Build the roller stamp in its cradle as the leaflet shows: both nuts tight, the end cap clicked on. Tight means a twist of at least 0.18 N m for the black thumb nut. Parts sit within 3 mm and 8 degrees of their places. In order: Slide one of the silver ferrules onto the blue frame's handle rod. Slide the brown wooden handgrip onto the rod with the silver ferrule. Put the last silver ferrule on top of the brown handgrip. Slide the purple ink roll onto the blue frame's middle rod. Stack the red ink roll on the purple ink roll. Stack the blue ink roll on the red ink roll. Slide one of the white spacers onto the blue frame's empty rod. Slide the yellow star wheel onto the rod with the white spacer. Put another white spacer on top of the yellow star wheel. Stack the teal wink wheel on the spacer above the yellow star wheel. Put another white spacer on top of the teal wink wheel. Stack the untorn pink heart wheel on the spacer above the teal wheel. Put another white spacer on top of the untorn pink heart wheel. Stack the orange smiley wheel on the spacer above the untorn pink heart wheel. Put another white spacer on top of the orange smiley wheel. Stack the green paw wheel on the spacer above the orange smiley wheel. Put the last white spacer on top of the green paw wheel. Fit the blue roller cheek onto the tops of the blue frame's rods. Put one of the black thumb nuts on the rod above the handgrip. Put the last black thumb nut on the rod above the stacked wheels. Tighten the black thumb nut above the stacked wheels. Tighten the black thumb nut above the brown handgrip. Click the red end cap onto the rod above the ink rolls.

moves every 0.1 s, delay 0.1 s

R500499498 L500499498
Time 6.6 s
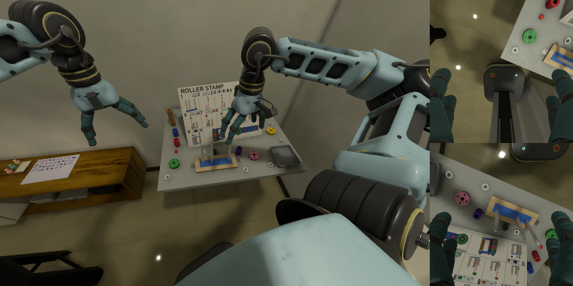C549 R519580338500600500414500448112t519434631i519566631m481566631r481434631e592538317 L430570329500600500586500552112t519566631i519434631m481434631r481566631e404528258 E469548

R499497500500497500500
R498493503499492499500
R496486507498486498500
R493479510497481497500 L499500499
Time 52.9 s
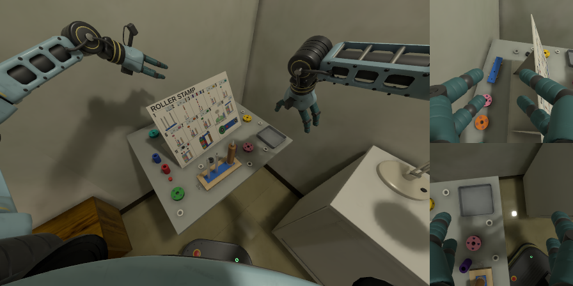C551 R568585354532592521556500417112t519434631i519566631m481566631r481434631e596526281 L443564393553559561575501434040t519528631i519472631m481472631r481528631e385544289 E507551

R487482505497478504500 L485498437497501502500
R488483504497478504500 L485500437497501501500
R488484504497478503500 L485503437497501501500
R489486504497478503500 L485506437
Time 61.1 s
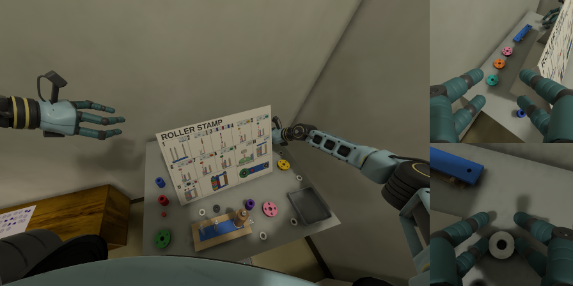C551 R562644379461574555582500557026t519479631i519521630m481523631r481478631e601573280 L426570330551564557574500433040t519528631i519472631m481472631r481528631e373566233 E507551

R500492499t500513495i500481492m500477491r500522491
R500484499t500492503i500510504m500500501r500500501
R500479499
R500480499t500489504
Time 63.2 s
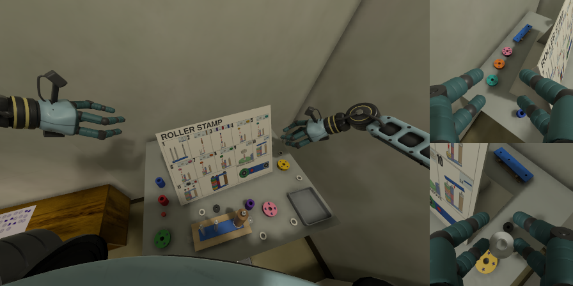C551 R571610349440574531545499589026t519479631i519521631m481522631r481478631e619560258 L426570330551564557574500433040t519528631i519472631m481472631r481528631e373566233 E507551

R462479445499477501500
R459483445499477501500
R458486445499477501500
R457489444499477500500m500494498e502495495
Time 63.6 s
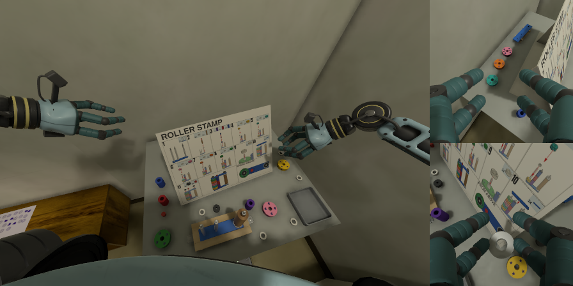C551 R558603330435574514520499598026t519479631i519521631m481522631r481478631e622558251 L426570330551564557574500433040t519528631i519472631m481472631r481528631e373565233 E507551

R457490444499477500500e501496498
R456492444499477500500m500493498r500507498e499497504
R456494444499478501500e497499508
R455496445499478501500
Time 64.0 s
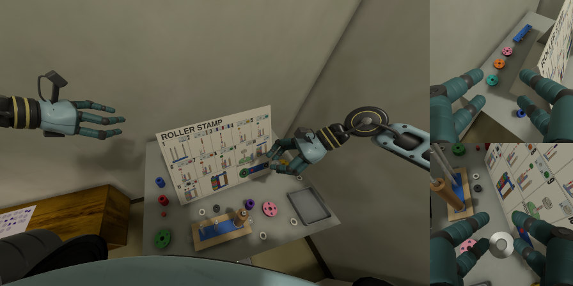C551 R543599312434575497494499600026t519479631i519521631m481522631r481478631e622557250 L426570330551564557574500433040t519528631i519472631m481472631r481528631e373565233 E507551

R455497445499478501500
R455499445499477500500
R457500445499478500500m500493498
R462501452499481500500
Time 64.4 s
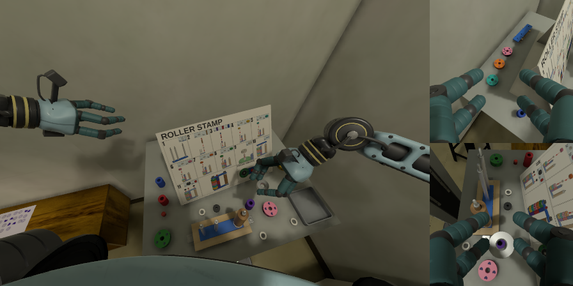C551 R527598293437575480469499595026t519479631i519521631m481522631r481478631e621557255 L426570330551564557574500433040t519528631i519472631m481472631r481528631e373565234 E507551

R470502461499485501500r500508498
R481501475500490501500m500492498
hold
hold
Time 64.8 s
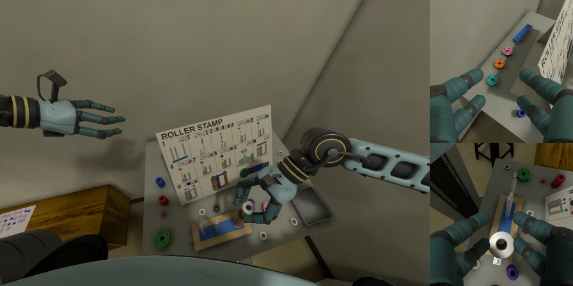C551 R516599279442575468451500587026t519479631i519521631m481522631r481478631e617559263 L426570330551564557574500433040t519528631i519472631m481472631r481528631e373565233 E507551

hold
hold
R500506499499500500500
R499513500r500509497
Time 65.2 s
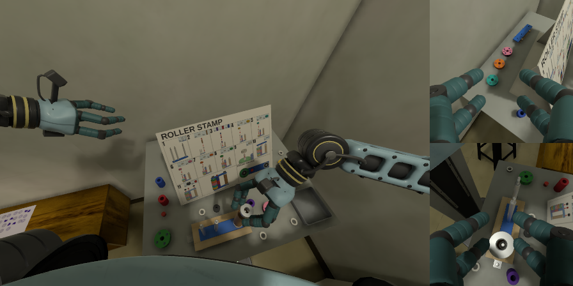C551 R516599278442574467450499587026t519479631i519521631m481522631r481478631e617559264 L426570330551564557574500433040t519528631i519472631m481472631r481528631e373565233 E507551

R499518499m500491498e497504503
R500519499
R501518499
R501517499t500494500i500506500m500497498r500502498
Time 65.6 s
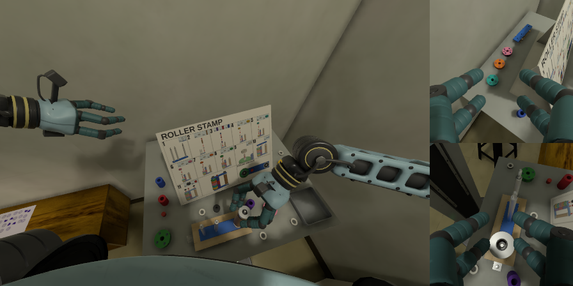C551 R515605278442574466450500586026t519479631i519521631m481522631r481479631e617560265 L426570330551564557574500433040t519528631i519472631m481472631r481528631e373565233 E507551

R501511499t500492500i500508500m500500499r500499499
Rm500502499r500497499
Rm500502499r500497500
Rm500503499r500496500
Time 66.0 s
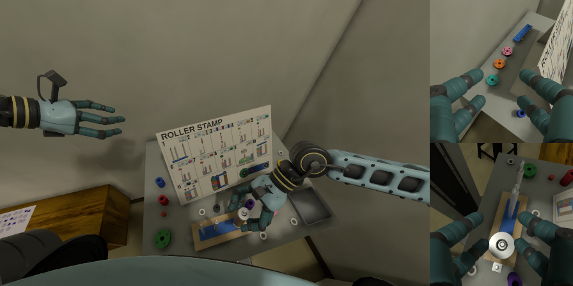C551 R515608278442574466450500586040t519472631i519528631m481524631r481477630e616562264 L426570330551564557574500433040t519528631i519472631m481472631r481528631e373565233 E507551

R500500499m500504500r500495501
Rm500504501
hold
Rm500502501
hold
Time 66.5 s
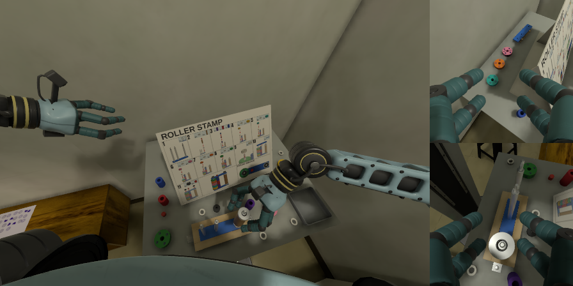C551 R515608278442574466450500587042t519471631i519529631m481528631r481472631e616562265 L426570330551564557574500433040t519528631i519472631m481472631r481528631e373565233 E507551

hold
R509494504
R517487510
R519476521500504500500
R513467529500509500500
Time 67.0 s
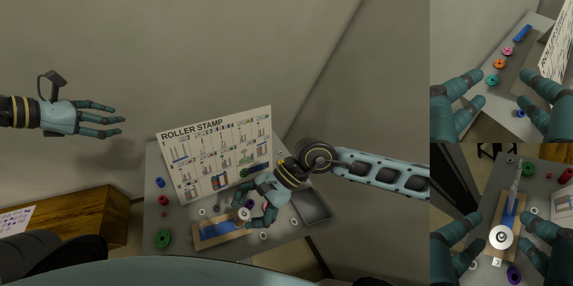C551 R519606280442574466450500587042t519471631i519529631m481529631r481472631e617561263 L426570330551564557574500433040t519528631i519472631m481472631r481528631e373565233 E507551

R500460535500515500500
R488457538500519500500
R479456538500522500500e491481520
R476456537500523500500
